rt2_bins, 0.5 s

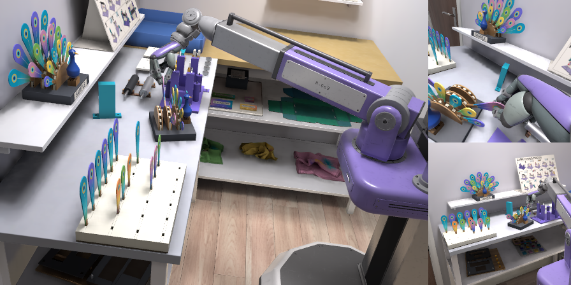R 741 -177 85, -12 40 -91, 94 34 2, 0, tips 15 41 122, 23 53 121, 7 53 122, -8 29 64, -17 31 56. Base. Camera 535 1206 698, 1 -86 -51, -99 -7 11

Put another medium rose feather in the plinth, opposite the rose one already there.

0 126 135 123 128 130 128 254 128 128 128 128 128 128 128 128 128 128 128 128 128 128 128 128 128 128
